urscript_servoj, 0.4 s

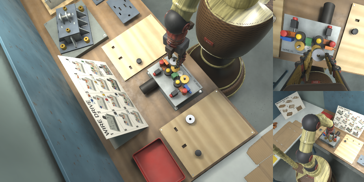R joints 0 0 32 114 -1 33 -5, 454 -3 127, 0 -1 -100, 10 -100 1, 40. Torso joints 268. Camera 776 287 1007, -11 -33 -94, -72 68 -15
servoj([0.0052, 0.0053, 0.5657, 1.9844, -0.0144, 0.5816, -0.0912])
rq_move(177)
set_torso([0.268])

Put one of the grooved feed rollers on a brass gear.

servoj([-0.0098, 0.0254, 0.5878, 1.9837, 0.0058, 0.5390, -0.0757])
rq_move(193)
